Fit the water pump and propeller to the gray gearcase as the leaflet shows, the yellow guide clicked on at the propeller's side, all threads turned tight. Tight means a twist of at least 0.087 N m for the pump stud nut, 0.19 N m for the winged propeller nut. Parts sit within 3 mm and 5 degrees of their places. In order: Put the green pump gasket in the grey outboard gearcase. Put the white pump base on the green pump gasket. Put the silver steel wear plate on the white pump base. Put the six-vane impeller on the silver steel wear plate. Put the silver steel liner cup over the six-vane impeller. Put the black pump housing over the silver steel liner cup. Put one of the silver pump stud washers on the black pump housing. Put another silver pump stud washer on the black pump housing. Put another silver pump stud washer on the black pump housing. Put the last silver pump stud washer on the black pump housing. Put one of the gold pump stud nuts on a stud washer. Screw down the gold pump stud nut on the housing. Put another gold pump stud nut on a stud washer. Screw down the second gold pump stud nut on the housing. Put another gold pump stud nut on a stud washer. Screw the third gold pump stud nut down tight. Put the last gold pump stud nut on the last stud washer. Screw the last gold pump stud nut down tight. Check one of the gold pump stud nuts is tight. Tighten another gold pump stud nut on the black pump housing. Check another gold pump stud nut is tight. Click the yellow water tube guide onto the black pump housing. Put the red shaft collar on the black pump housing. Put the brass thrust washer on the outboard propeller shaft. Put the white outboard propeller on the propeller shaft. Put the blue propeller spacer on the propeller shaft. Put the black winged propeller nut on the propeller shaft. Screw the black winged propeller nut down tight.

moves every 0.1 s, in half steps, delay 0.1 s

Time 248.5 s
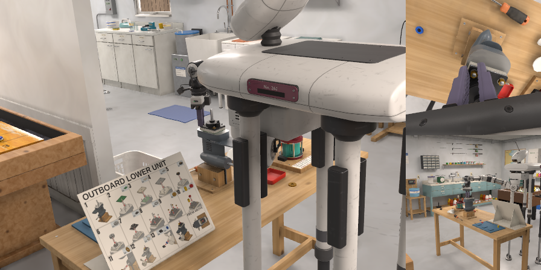C520 R486650701500600500520500598014e553597639

hold
R498500500500500500508
hold
hold
hold
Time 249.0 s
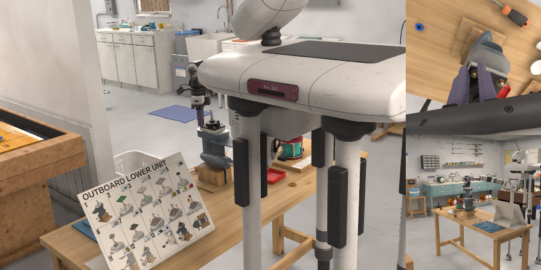C520 R486649701500600500517500598014e553597639

hold
hold
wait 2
R498500500
R485500494
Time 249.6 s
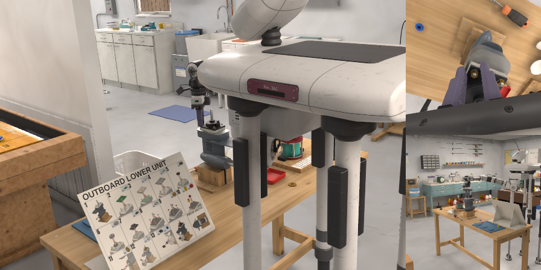C520 R486649701500600500517500598022e553597639

R475500489
R491500489
R517500494
R519500511
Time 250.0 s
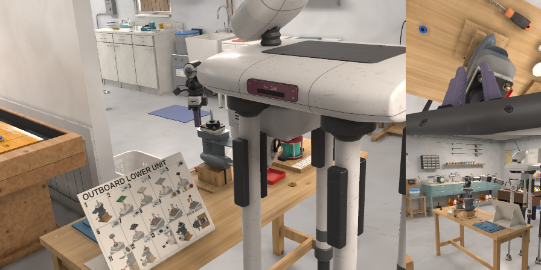C520 R484650699500600500517500598022e552597640

R507500521
R489498509
R480500487
R498500482
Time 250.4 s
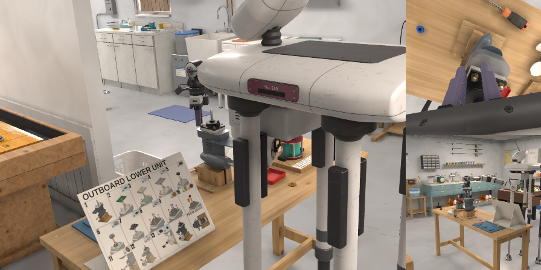C520 R484649701500600500517500598022e552597640

R522500489
R519500509
R505500521
R485500508
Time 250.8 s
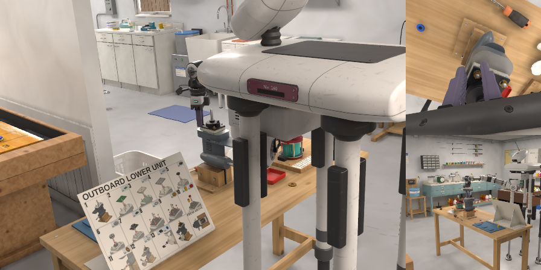C520 R486649700500600500517500599022e554597639

R479500489
R498500482
R522498489500500500492
R520500503
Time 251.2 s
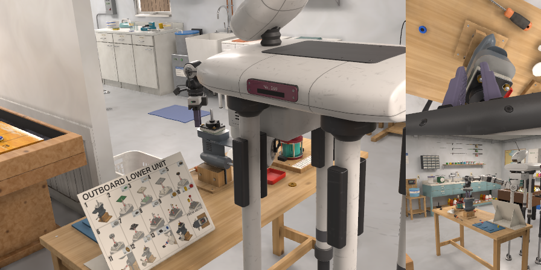C520 R484649699500600500517500598022e552597640

R510500513
R501500508
R497500504
hold
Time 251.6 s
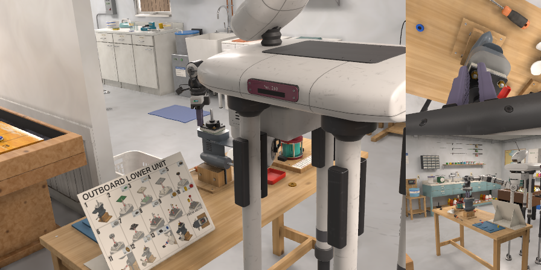C520 R485649701500600500517500599014e553597640

hold
hold
hold
R504500499500454500500
R508500497500416500486
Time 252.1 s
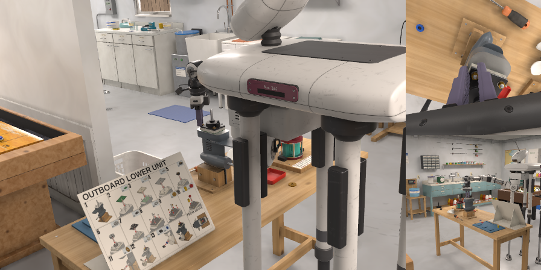C520 R485649701500600500515500599014e553597640

R506500497500432500500
R502500498500472500500
hold
hold
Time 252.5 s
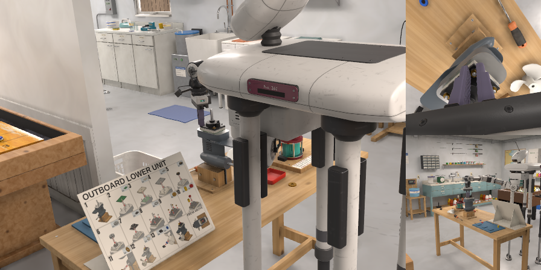C520 R486649700500600499476501597010e554598640

hold
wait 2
R500500502500532500500
R499500504500558500500
R497500504500546500500
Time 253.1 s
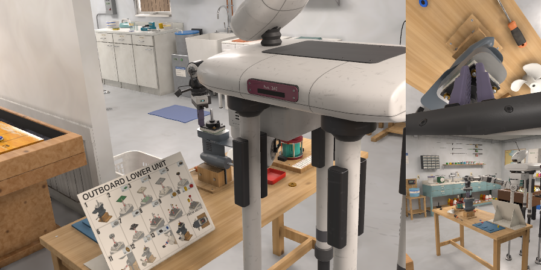C520 R486649700500600499483501599010e554598640

R498500502502518500500
hold
hold
R498500502500532500500
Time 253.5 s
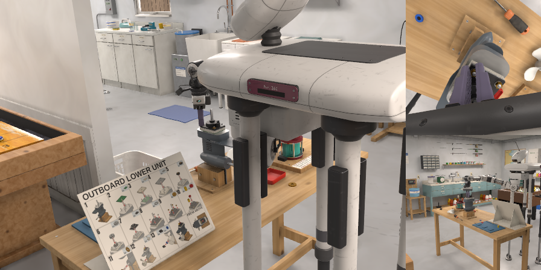C520 R487649700500600500504500600009e554597639

R499500504500558500500
R497500504500546500500
R498500502500518500500
hold
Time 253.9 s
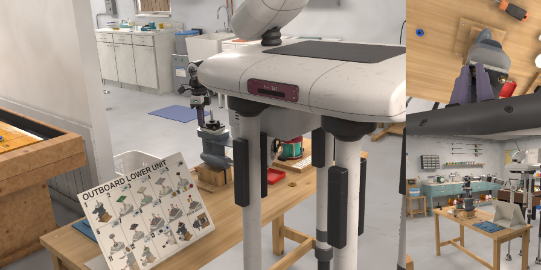C520 R487649701500600500530500595009e553596639

hold
R500500502500530500500
R499500504500556500500
R500500502500546500500
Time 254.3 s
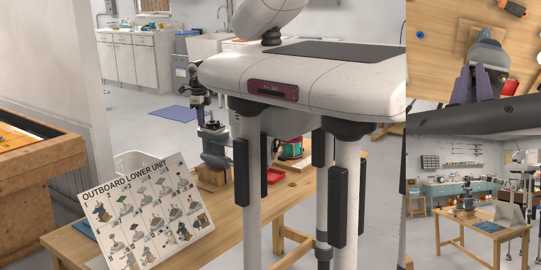C520 R487649701501600500538500593009e553596639

R498500502502520502500
hold
hold
R498500500500498500510
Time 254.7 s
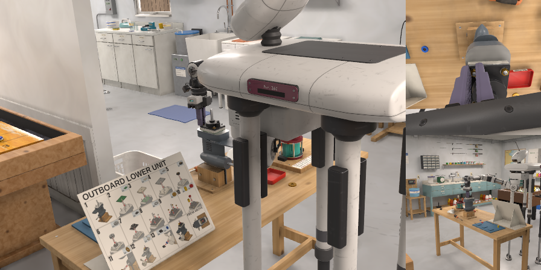C520 R487649701500600500557500582009e553595639

R498500500500498500505
hold
hold
R500500500500492500500
R500500500500454500500
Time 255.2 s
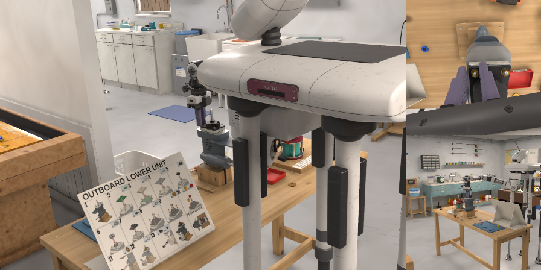C520 R486649701500600500556500583014e553595639

R498500498500412500500
R499502496500388500500
R501500496500390500486
R501500496500428500500
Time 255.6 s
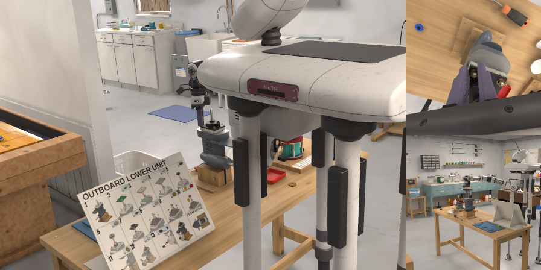C520 R486649701500600500508500600014e554597639

R502500500500470500500
hold
hold
hold
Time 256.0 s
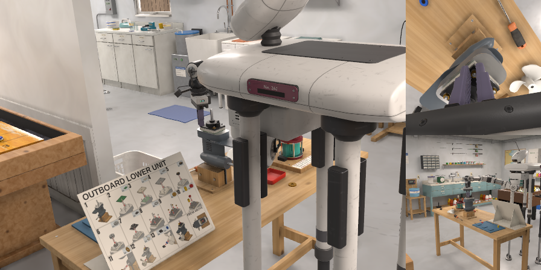C520 R486649700500600500475500597010e554599640

R501500504500532500500
R501500504500558500500
R501500504500550500500
hold
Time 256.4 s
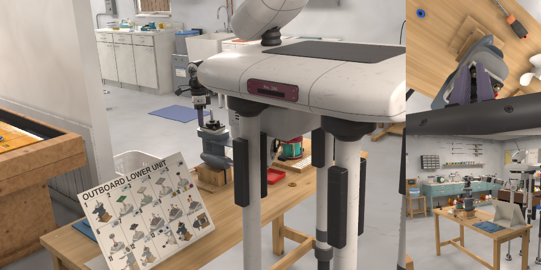C520 R486649700500600499499500600010e554598640

hold
hold
R502500502500532498500
R501500504500558498500
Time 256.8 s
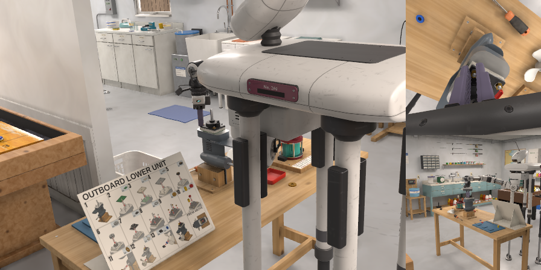C520 R486649700500600500505500600010e554598640

R502500502500548500500
R502500502500520500500
R502500500
hold
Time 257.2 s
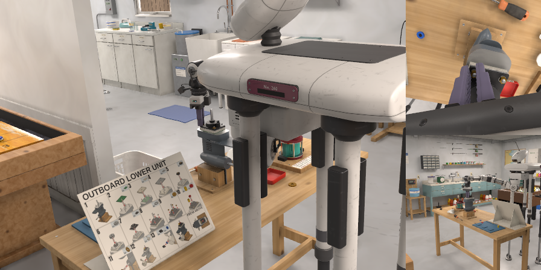C520 R486649701500600500531500595010e553597639

R502500500500506500500
R502500500500532500500
R502500502500554500500
R502500500500544500500
